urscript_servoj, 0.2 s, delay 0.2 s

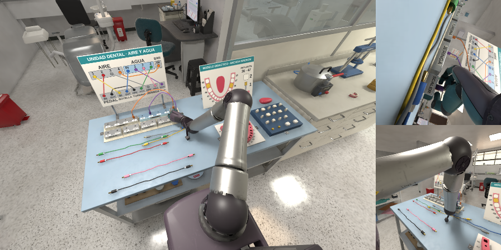R joints 33 74 30 91 -39 -43 -87, 724 -41 860, 87 -33 -37, 38 93 4, 12, tips 17 28 106, 17 66 107, 6 44 71, -10 40 63, -22 40 57. Torso joints 726. Base. Camera 16 127 1607, 60 -21 -77, -33 -94 0
servoj([0.5743, 1.2891, 0.5233, 1.5811, -0.6876, -0.7442, -1.5112])
rq_move(224)
set_thumb([0.017, 0.028, 0.106])
set_index([0.017, 0.066, 0.107])
set_middle([0.006, 0.044, 0.071])
set_ring([-0.010, 0.040, 0.063])
set_little([-0.022, 0.040, 0.057])
set_torso([0.726])
set_base([0.000, 0.000, 0.0000])

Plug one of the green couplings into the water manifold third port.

servoj([0.5725, 1.1260, 0.5433, 1.7991, -0.5370, -0.7838, -1.5673])
rq_move(226)
set_index([0.018, 0.065, 0.108])
set_middle([0.006, 0.043, 0.074])
set_ring([-0.010, 0.040, 0.066])
set_little([-0.021, 0.040, 0.058])
